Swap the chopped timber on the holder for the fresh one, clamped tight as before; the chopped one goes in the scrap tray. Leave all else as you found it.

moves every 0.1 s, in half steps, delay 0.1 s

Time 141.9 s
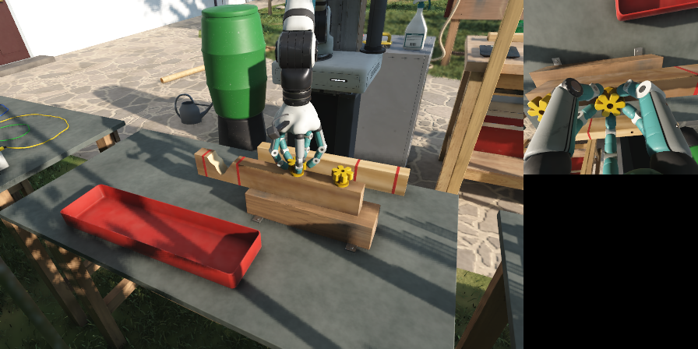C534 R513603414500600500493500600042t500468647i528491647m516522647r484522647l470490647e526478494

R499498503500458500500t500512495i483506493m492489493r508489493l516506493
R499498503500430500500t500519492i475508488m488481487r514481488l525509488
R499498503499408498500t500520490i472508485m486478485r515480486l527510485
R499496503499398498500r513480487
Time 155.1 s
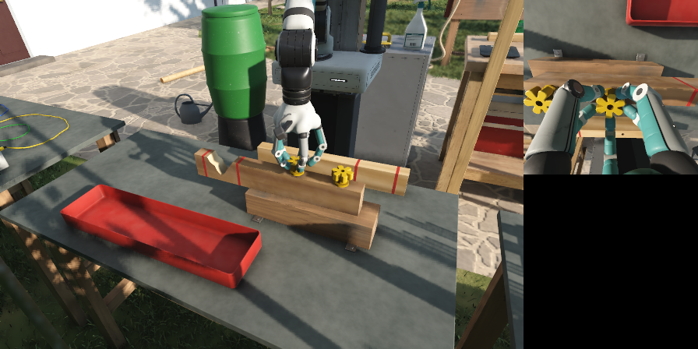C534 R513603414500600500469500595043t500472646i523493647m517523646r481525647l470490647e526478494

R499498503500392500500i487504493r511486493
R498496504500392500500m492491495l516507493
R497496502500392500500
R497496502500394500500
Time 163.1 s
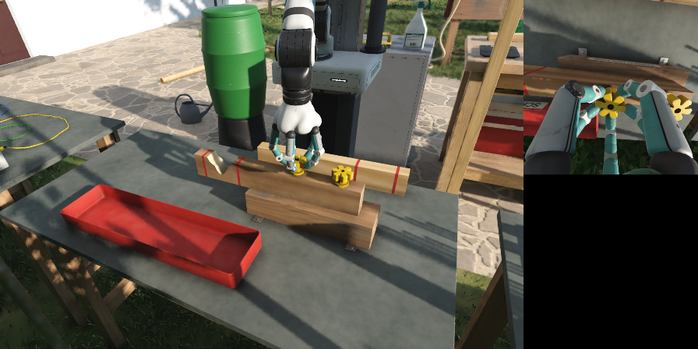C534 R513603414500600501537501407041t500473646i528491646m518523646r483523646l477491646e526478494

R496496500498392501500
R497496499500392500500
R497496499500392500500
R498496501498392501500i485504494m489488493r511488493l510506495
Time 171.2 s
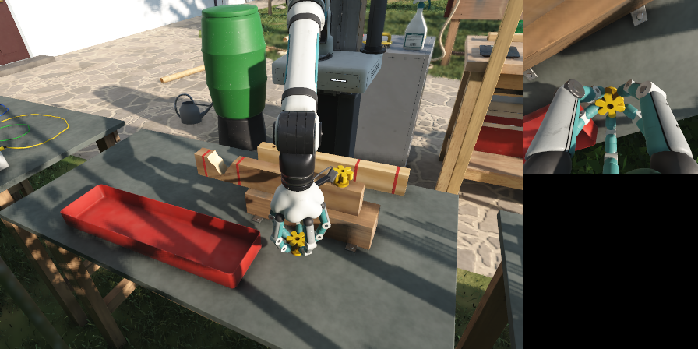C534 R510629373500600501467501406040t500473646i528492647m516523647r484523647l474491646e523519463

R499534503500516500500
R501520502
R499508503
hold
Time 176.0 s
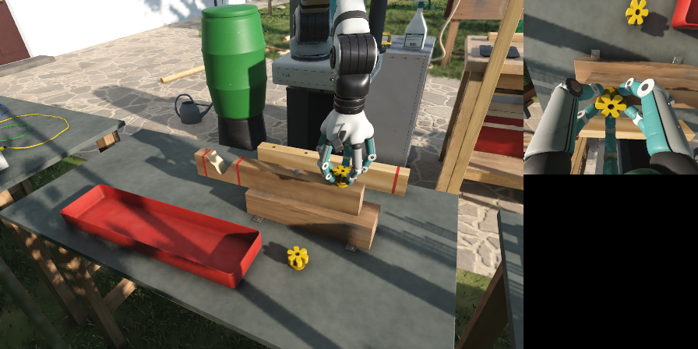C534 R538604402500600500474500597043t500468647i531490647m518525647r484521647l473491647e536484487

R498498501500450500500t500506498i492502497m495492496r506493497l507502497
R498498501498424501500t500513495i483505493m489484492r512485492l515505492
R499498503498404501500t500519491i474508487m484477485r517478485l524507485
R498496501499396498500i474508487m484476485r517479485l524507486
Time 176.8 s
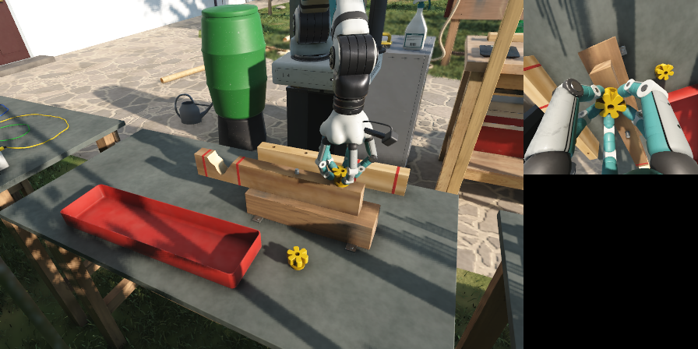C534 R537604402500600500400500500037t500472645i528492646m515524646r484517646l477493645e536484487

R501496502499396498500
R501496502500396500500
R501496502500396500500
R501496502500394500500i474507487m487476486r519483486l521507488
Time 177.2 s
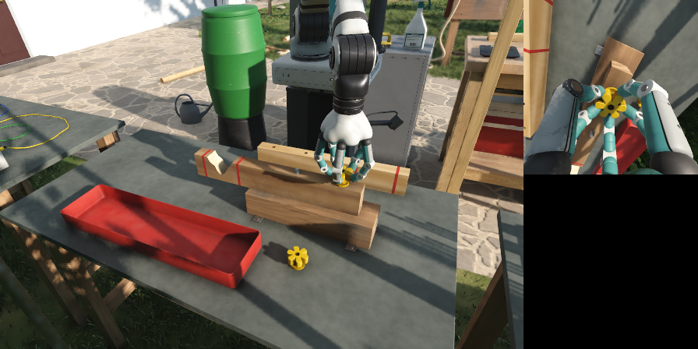C534 R537604402500600500422500438037t500472645i528492646m515524646r484517646l477493645e536484487

R501496502500392500500
R501496502500392500500
R501496502500392500500i474507486m488476486r520483485
R501496502500390500500
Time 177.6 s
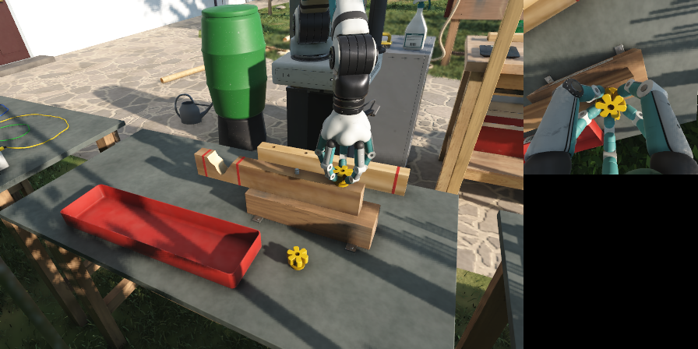C534 R537604402500600500489500401037t500471645i528491646m515524646r484517646l477493645e536484487

R502496503500390500500
R500496504500390500500
R500496504500392500500
R500496504500392500500
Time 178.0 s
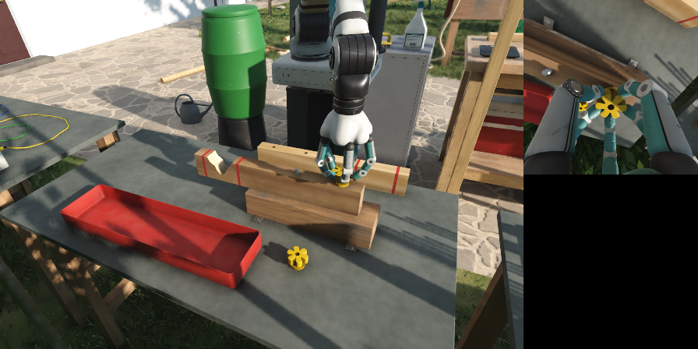C534 R538604402500600500564500423037t500471646i528491646m516523646r485518646l477493645e536484487

R500496504500390500500r520483485l521505488
R500496504500390500500
R499496503498390501500
R499496503498390501500
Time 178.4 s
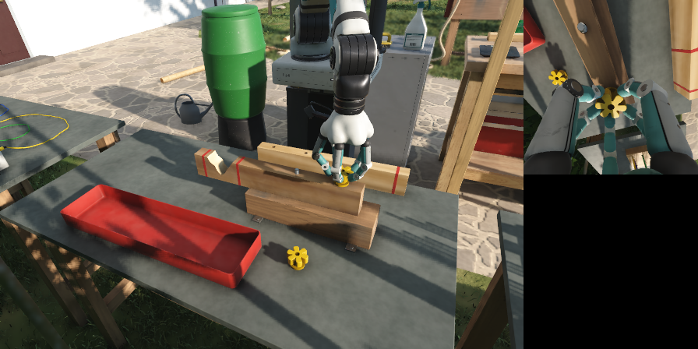C534 R538604402500600501600500493037t500471646i529491646m516523646r485518646l478493645e536484486

R498496504500392500500t500515493i477507489m489479488r517485488l517504491
R498496504500392500500t500506497i490503496m495491496r508494496l508502497
R498496504500390500500t500499500i500500501m500500501r500500501l500499500
R498496504499390498500i501500500m500501500r500501500
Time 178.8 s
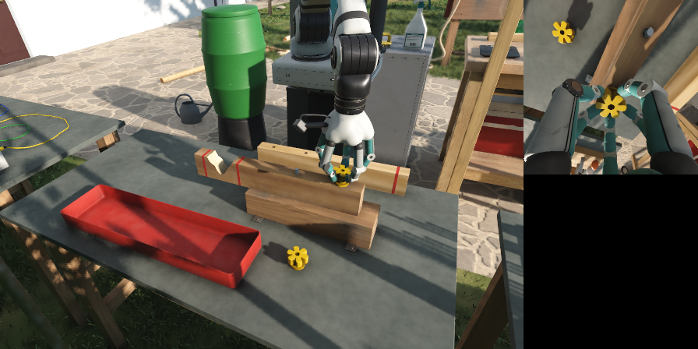C534 R538604402500600501574500567038t500471646i529491646m516524646r485518646l477493645e536484486

R497496502499398498500l499500500
R497498502498464501500t500499500m501500499r500501499
R498498501498546501500t500498500i501499499m502500499r500502499l499500499
R499498503500594500500t500494500i505498500m505503499r498505499l494497499
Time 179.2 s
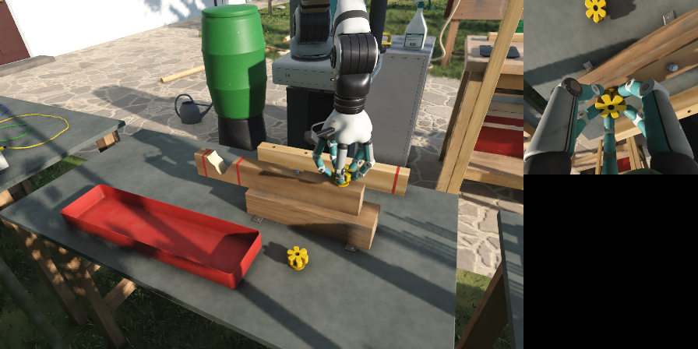C534 R538604402499600500538500592043t500469646i530491646m517526647r483520646l475494646e536484487

R499498503500608500500t500494500i506497500m505504500r495510500l491494500
R498498501500608500500t500496500i504498500m503503500r495508500l490493500
R499498503500608500500t500500501i501500501r497506501l493495501
R499498503500608500500t500501501r499502501l498499501
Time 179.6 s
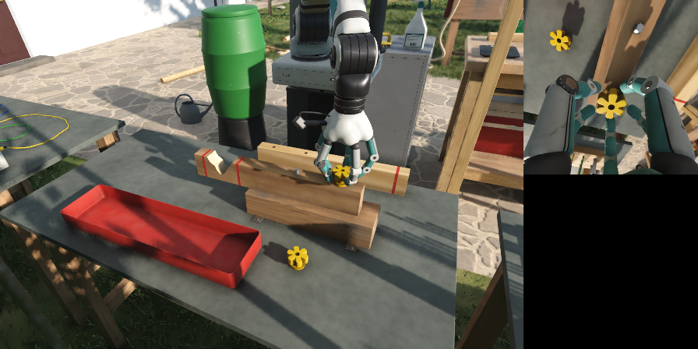C534 R538604402500600500592500539056t500463646i535488646m521529646r479528646l466488646e536484486

R499498503500608500500l501501501
R499498503500608500500i499500500
R499498503500608500500
R499496503500606500500
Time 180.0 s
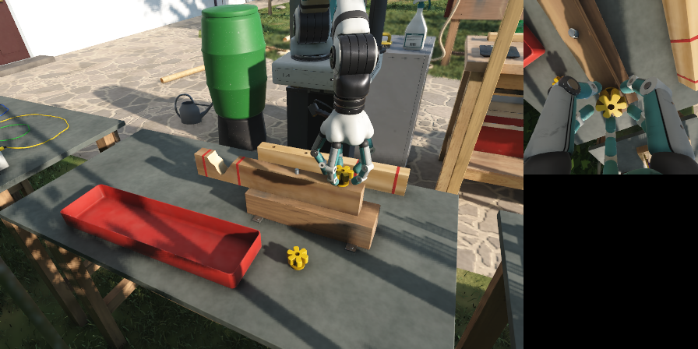C534 R538604402500600501592500461056t500464647i535489647m521529646r478530647l465488647e536484486

R499496503500606500500
R498498504500608500500
R498498504500608500500
R499498503500608500500
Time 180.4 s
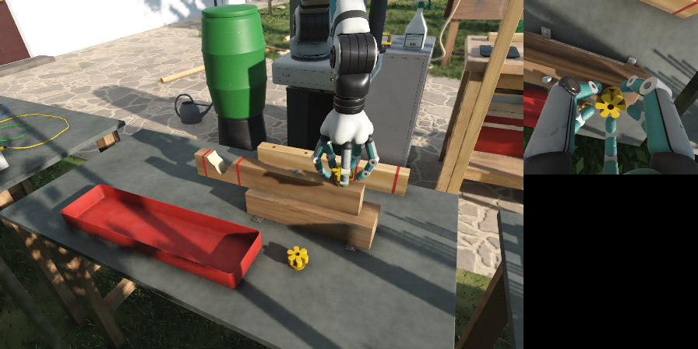C534 R538604402500600501537500407056t500464647i535489647m521529646r478530647l466489647e536484487

R499498503500608500500
R499498503500606500500
R499498503500606500500
R499498503500608500500
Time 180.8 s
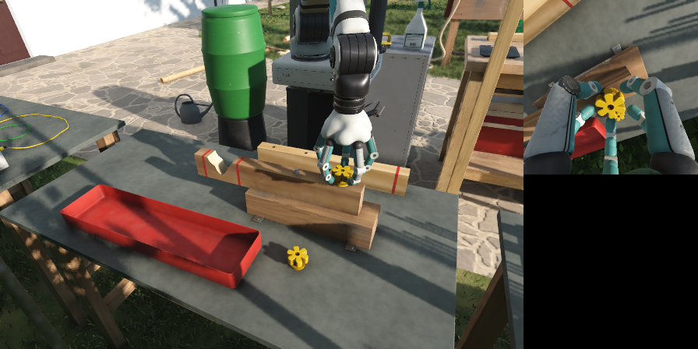C534 R538604402500600500460501408056t500464647i535489647m521529646r478530647l466489647e536484487

R499498503500608500500
R499498503500608500500
R499498503498608501500
R499496503498606501500
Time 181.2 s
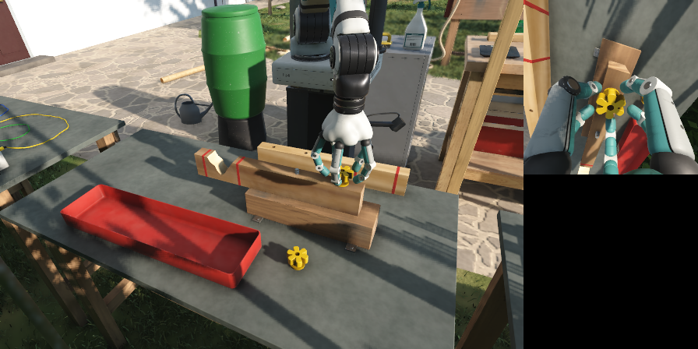C534 R538604402500600500406500465056t500464647i535489647m521529646r478530647l466489647e536484486

R499496503500606500500
R499498503500608500500
R497498502500608500500
R499498503500608500500
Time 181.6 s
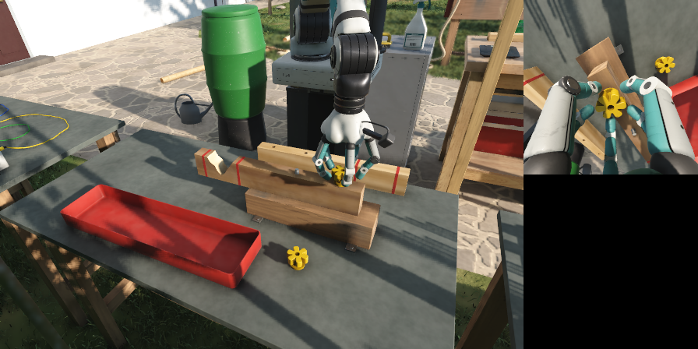C534 R538604402500600500409500542056t500464647i535489647m521529646r478530647l466489647e536484487

R499498503500608500500t500504500i496501500m498498501r503497500l503501500
R499498503498606501500t500506500i495502500m497497501r503495500l505502500
R499498503498586501500i495502500m497497500r503495500
R499498503500546500500t500506500i495502500m497495500r503495500l505502500
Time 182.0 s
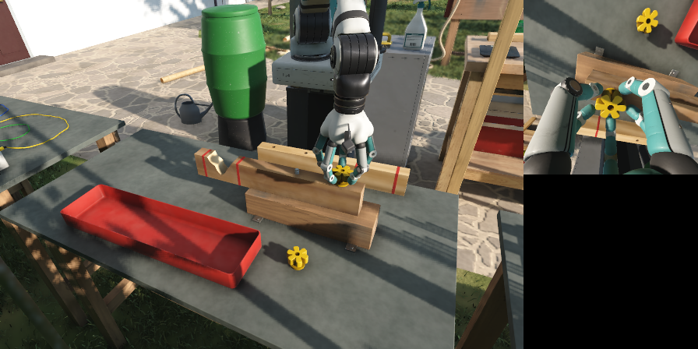C534 R538604402499600500464500593049t500469647i531490647m520527647r481527647l469490647e536484487

Rt500506500i494502500m497495500r504495500l505502500
Rt500501500r504495500l505502500
Ri499500499m496495500r501499499l500500499
R498498504500480500500t500509496i490503495m494492496r506491495l509503496
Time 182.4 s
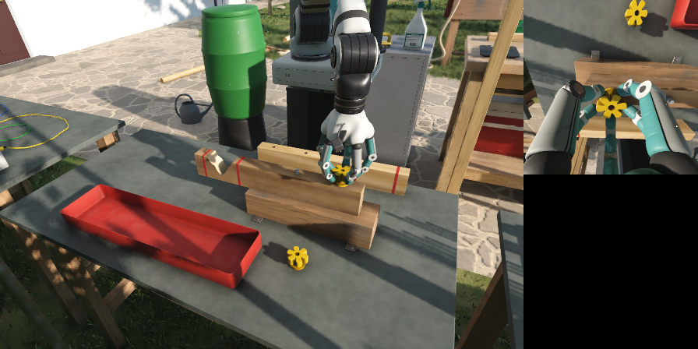C534 R538604402500600500476500597043t500471648i529491648m517524647r483524648l472491647e536484487

R498498504500440500500t500516493i481506491m490486491r511485491l517506491
R499498503499406498500t500518492i479507490m490484490r512483490l520507490
R499496503499394498500t500516493i481505491m492485491r510485492l519507491
R499496503500392500500t500514494i483504492m494486493r507487493l518506492
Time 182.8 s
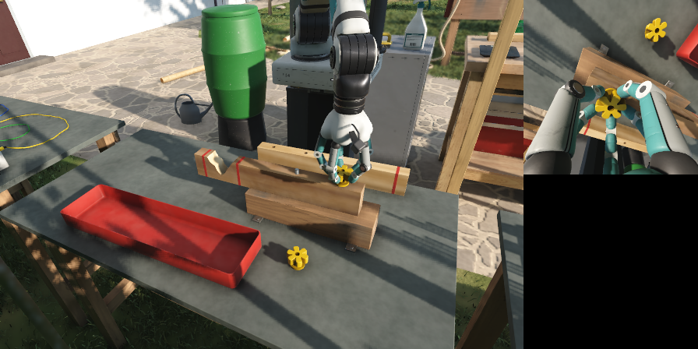C534 R538604402500600500433500575038t500472647i527492646m514523646r485522646l472491646e536484487

R499496503498392501500m495486493l517505493
R498496504500392500500i483503493r506487494
R498496504500392500500m496486493l516505493
R499496503500392500500i484503493
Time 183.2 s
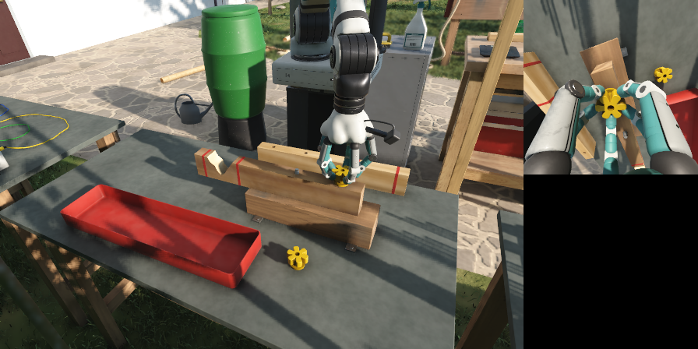C534 R538604402500600500400500495038t500472647i527492647m515522646r485522646l472491646e536484487

R499496503500392500500m496486494r505487494
R498496501500392500500t500513494
R498496501500392500500m496486494
R498496501497392499500
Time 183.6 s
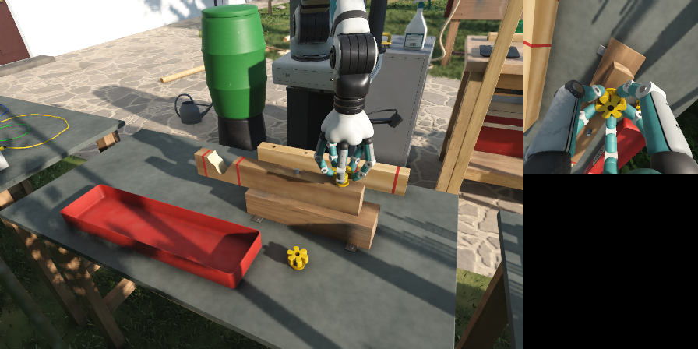C534 R538604402500600501427501432038t500472647i527492647m515522646r485521646l472491646e536484487

R498496501497392499500
R498496501500392500500t500514494i484503493m497486494r504488495
R498496501500392500500
R498496501500392500500
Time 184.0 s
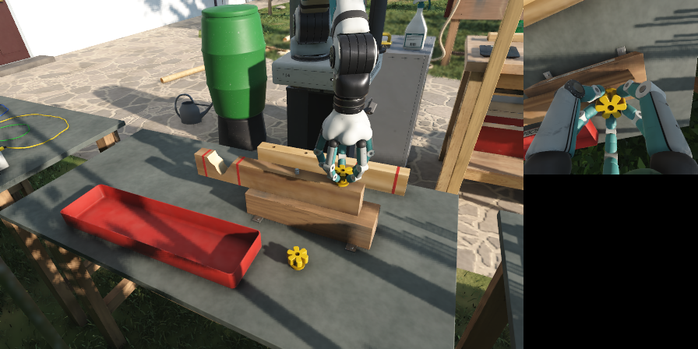C534 R538604402500600501498501400038t500471647i527491647m515522646r485521646l472491646e536484487

R498496501497392499500
R498496501497392499500
R498496501500392500500
R500496500500392500500
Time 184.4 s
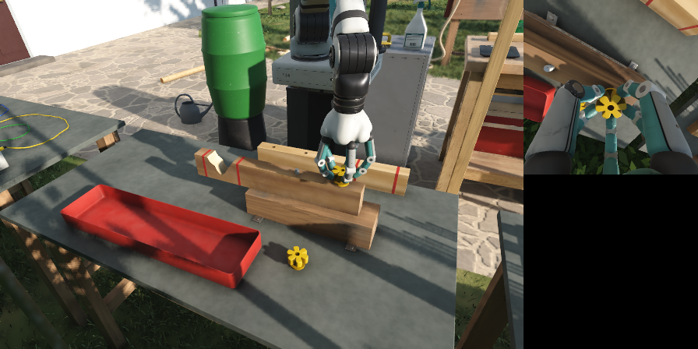C534 R538604402500600500570500428038t500471647i527491647m515522646r485522646l472491646e536484487

R500496500499392498500i483503492m498486494r502487495
R501496502499394498500
R501496502498394501500
R501496502498392501500
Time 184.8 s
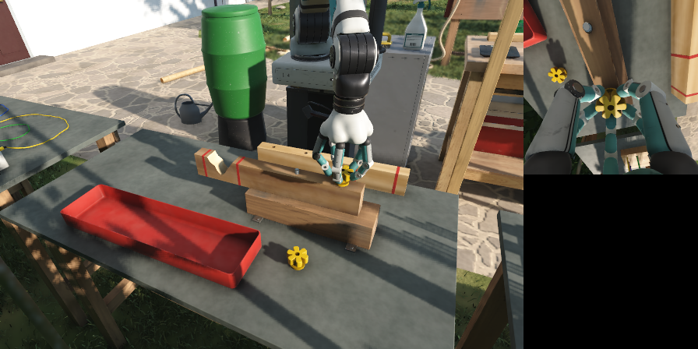C534 R538604402500600501600500499038t500471647i527491647m516522646r485521646l472491646e536484486

R499496503499392498500t500509496i489502495m498492496r502492497l511504495
R499496503499392498500t500502499i497500499m500498499r500498499l503501499
R499496503500392500500t500499500i501500500m501500500r499500500l499500500
R499496503500392500500r499500500
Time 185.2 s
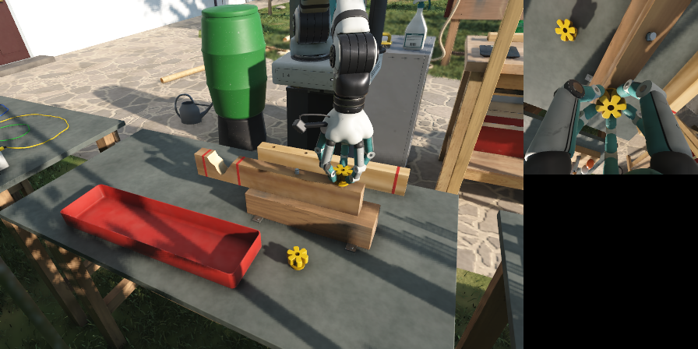C534 R538603402500600500571500571040t500470647i528491647m516523646r485522646l472491647e536483487

R499498503500406500500t500499500m501500500r499500500l499500500
R499498503500480500500i500499500m501501500r499501500
R499498503500560500500t500497500i503498500m503503500r497503500l497499500
R499498503500600500500t500493500i507498500m504505500r494507500l494498500
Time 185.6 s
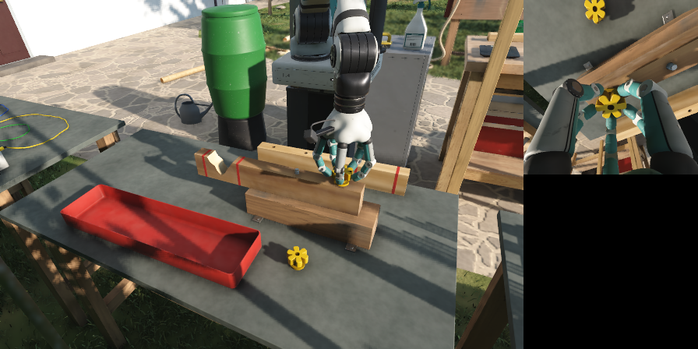C534 R538603402500600500541500591043t500469647i529490647m517524647r484524647l470490647e536483487

R499498503500608500500t500494499i505499500r493506500
R499498503500608500500t500497499l497499500
R499498503500608500500t500500499r499501500
R499498503500608500500t500501500m501501500
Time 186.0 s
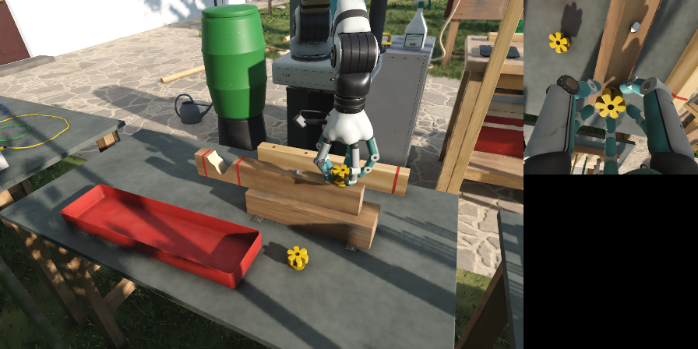C534 R538603402500600500593500536057t500463647i535489647m520528647r478530647l465489647e536484487

R499498503500608500500
R498498501500608500500
R498498501500606500500
R498498504500606500500
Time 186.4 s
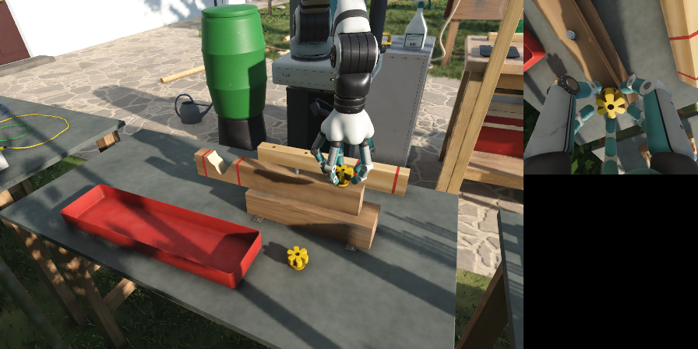C534 R538603402500600501591500458056t500464647i535489647m521529647r479530647l465489647e536484487

R498496504500608500500
R499496503500608500500
R499498503500608500500
R499498503500608500500
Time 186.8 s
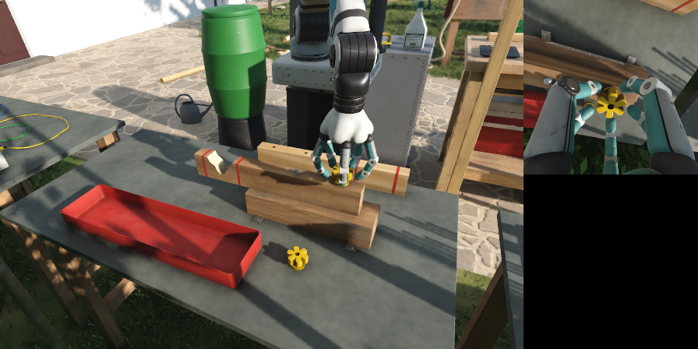C534 R538603402500600501534501406056t500464647i535489647m521529647r479529647l465489647e536484487

R499498503500606500500
R499498503500606500500
R499498503500608500500
R499498503498608501500
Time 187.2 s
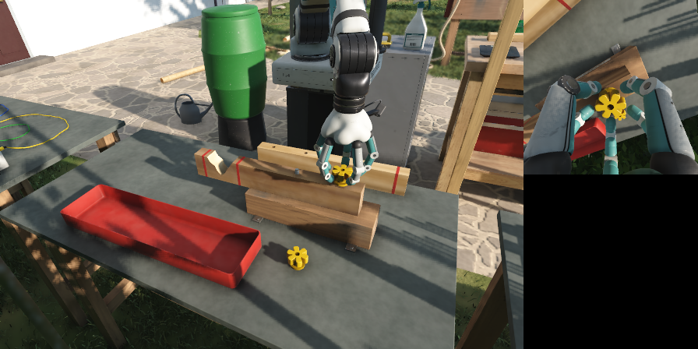C534 R538603402500600501457501410056t500464647i535489647m521529647r479529647l465489647e536484487

R499498503498608501500
R499498503500608500500
R499496503499606498500
R499498503500606500500
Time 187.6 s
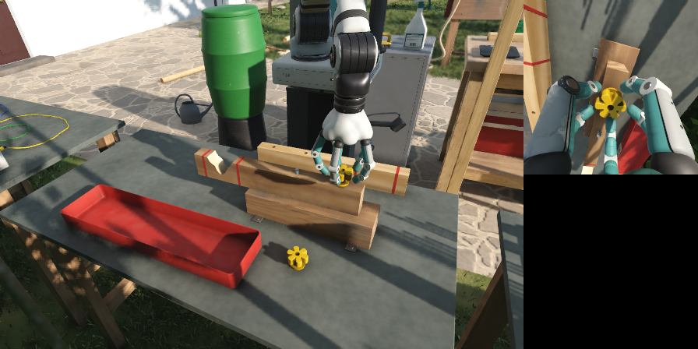C534 R538603402500600500405500468056t500464647i535489647m521529647r479529647l465489647e536484487

R498498504500608500500
R499498503500608500500
R499496503500608500500
R499496503500608500500t500501500i498500500m500499500l501500500
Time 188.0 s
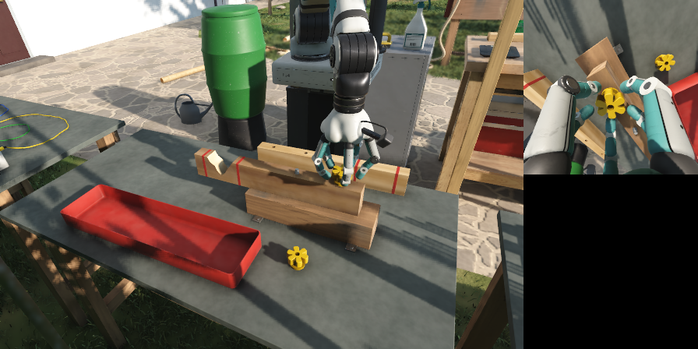C534 R538603402500600500411500545056t500464647i535489647m521529647r479529647l465489647e536483487

R499498503500606500500t500504500i495501500m498496500r502497500l504502500
R499498503498606501500t500505500i494502500m497496500r503496500l505502500
R499498503498580501500t500505500i494502500m497496500r503496500l505502500
R499498503500538500500t500505500i494502500m497496500r503496500l505502500
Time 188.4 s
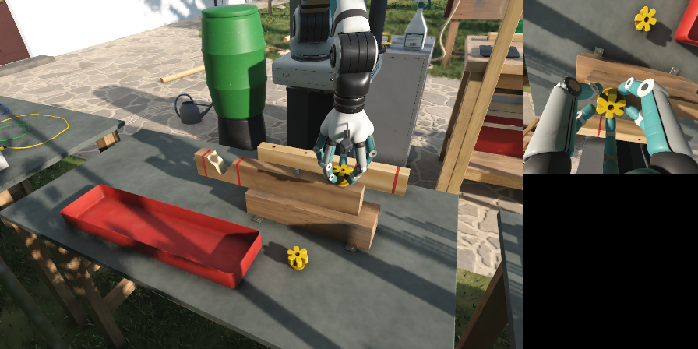C534 R538603402500600500472500596048t500468647i529490647m519526647r481526647l469490647e536483487

Rt500505500i494502500m497496500r503496500l505502500
Rt500505500i494502500m499500500r503496500l505502500
Rt500505500i499501499r500500499l501500500
Rt500501500i496502499m498498499r502498499l503501499
R499498503500472500500t500504497i490503495m494491496r506492496l509503496
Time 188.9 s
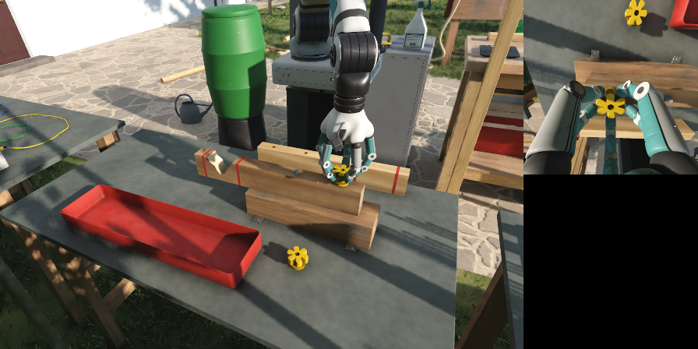C534 R538603402500600500476500597043t500473647i526491648m519525647r482525647l472491648e536483487

R499498503500430500500t500508496i485505493m490487494r509487494l515505494
R499498503500402500500i486504494m492489495r508489495l513505495
R499496503499394498500i487505494m492489495r509489495l513505494
R499496503499392498500t500508496i485506493m491487493r510487493l516506492
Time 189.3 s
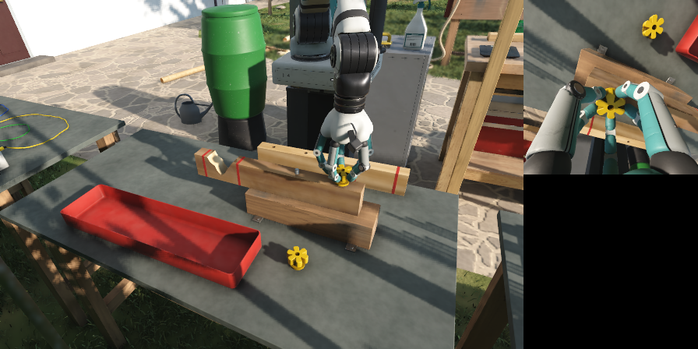C534 R538603402500600500438500578041t500474646i525491647m517524647r482524647l473491647e536484487

R499496503500392500500t500509495i485507492m489486492r511486492l517507491
R499496503498392501500l517507492
R499496503499392498500t500509496i486507493l516507492
R499496503499392498500r511486493
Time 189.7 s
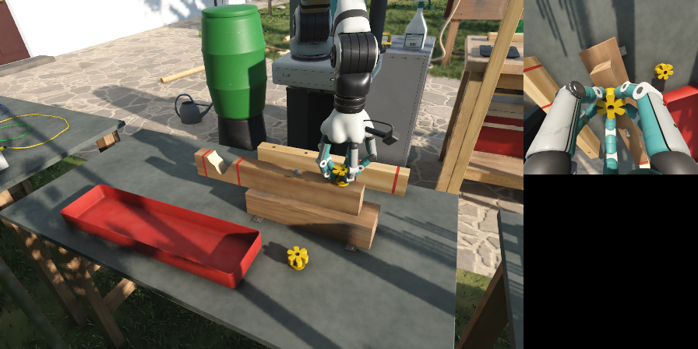C534 R538603402500600500401500510040t500475646i523491646m517523647r482524647l473491647e536483487

R498496501500392500500
R499496503500392500500
R498496501500392500500
R498496501499392498500
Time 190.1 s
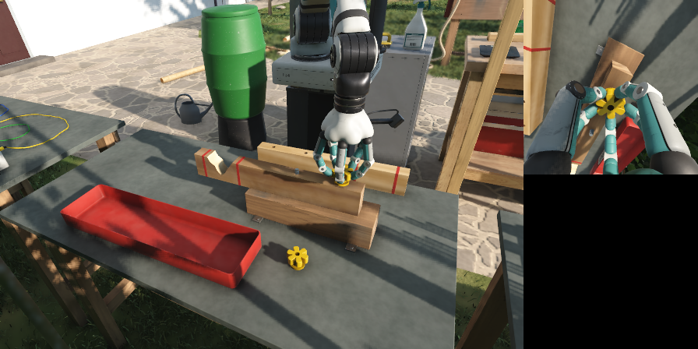C534 R538603402500600500423500436040t500475646i523491646m517523646r482524647l473491647e536483487

R498496501499392498500i487509493m489487493
R498496501500392500500
R498496501500392500500
R498496501500392500500
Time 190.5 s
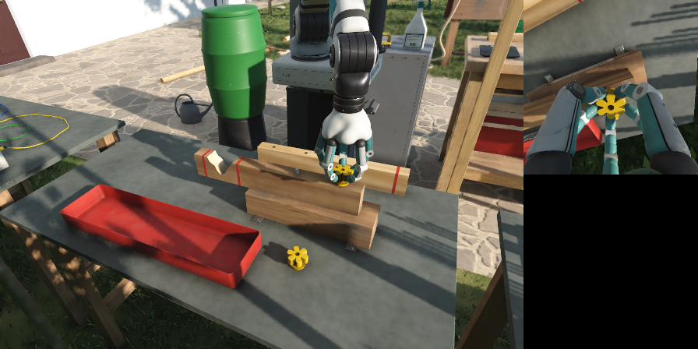C534 R538603402500600501502501400040t500475646i523491647m517523646r482524647l473491647e536484487

R498496501499394498500
R498496501499392498500
R498496501500392500500
R500496500498392501500
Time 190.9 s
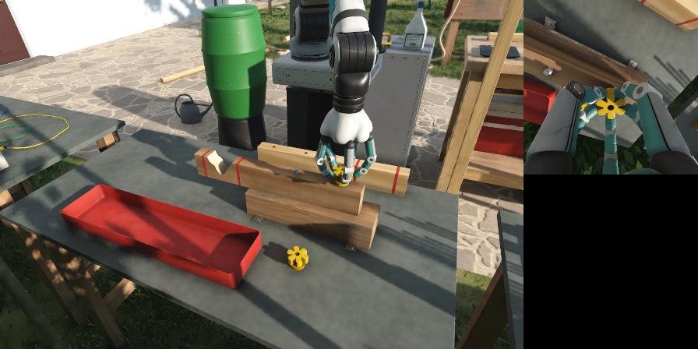C534 R538603402500600500565500424040t500475646i523491647m517523647r482524647l473491647e536483487

R500496500500392500500i487509493l516508492
R499496503500392500500
R501496502500392500500
R501496502500392500500
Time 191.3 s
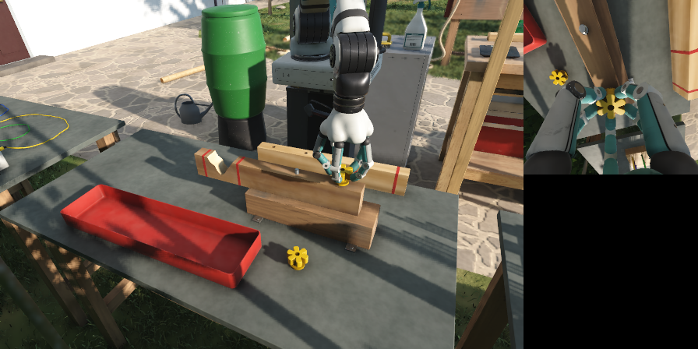C534 R537603402500600501600500494040t500475646i523491647m517523647r482524647l473491647e536484487

R499496503500392500500t500505498i493505497m494492496r506492496l509505496
R499496503499392498500t500501500i499501500m499499500r501499500l501500500
R499496503499394498500t500499500i501500500m500501500r500501500l499500500
R499498503498394501500m500501500r500501500
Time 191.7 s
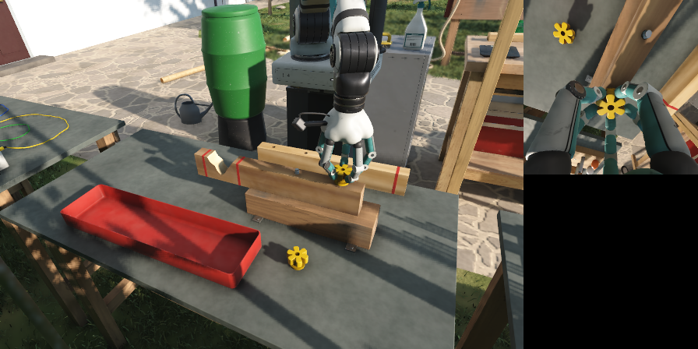C534 R537603402500600501574500567041t500474646i524491647m518524647r482525647l472491647e536483487

R501498502498418501500t500499499i501500499m500500499r500500499l499500499
R499498503500496500500m501500500r500501500
R499498503500570500500t500496500i504499500m503503500r497503500l496499500
R499498503500604500500t500492501i510498500m504506500r495506500l494498500
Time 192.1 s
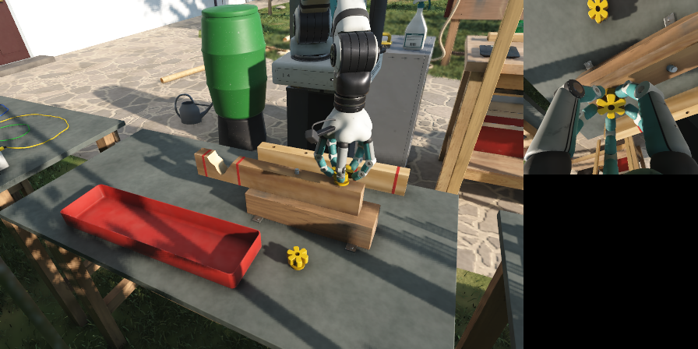C534 R538603402500600500536500593045t500472646i525490647m519525647r481526647l471491647e536483487

R500498504500608500500i511499500m504507499r496505500
R500498504500608500500i510500499m501503499r499502499
R499498503500608500500t500498500i503500500m499500500r501499500l499500500
R498498501500608500500i499501500
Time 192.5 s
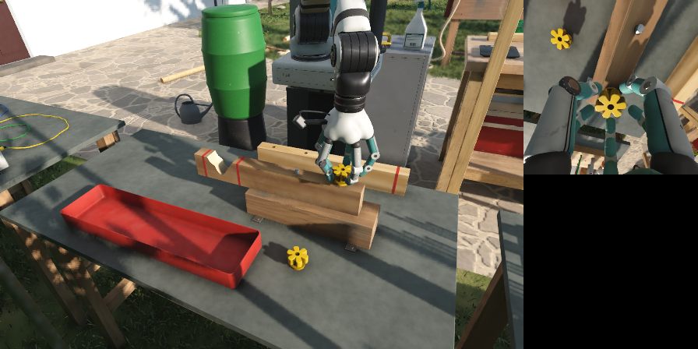C534 R538603402500600500591500541058t500465647i535488647m523531646r477531647l466489647e536483487

R497498502500608500500r501499500
R498498504500608500500
R499498503500608500500i499500500
R499496503500606500500
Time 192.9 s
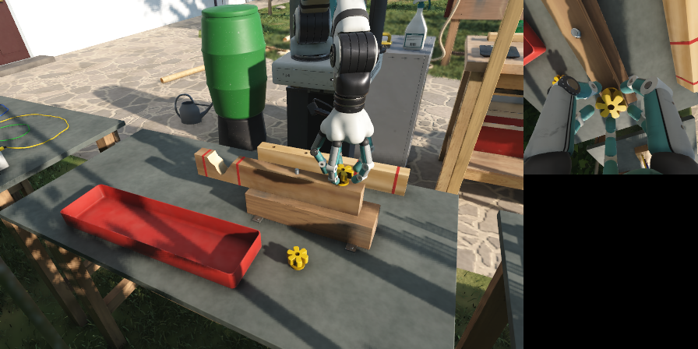C534 R538603402500600501593500464056t500464647i535489647m521530647r479529647l465489647e536483487

R499496503500606500500
R499498503500608500500
R499498503500608500500
R499498503500608500500
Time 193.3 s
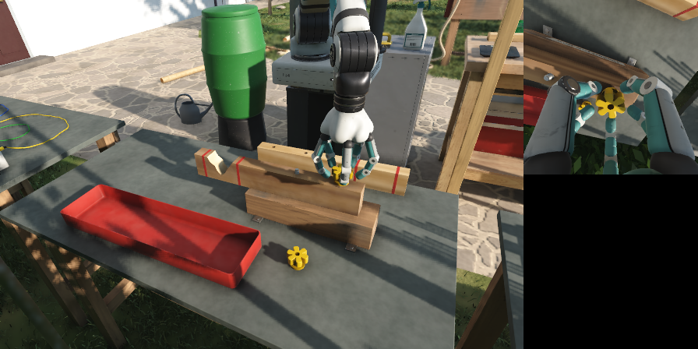C534 R538603402500600501539501408056t500464647i534489647m521530647r479529647l465489647e536483487

R499498503500608500500
R499498503500606500500
R499498503500606500500
R498498504498608501500
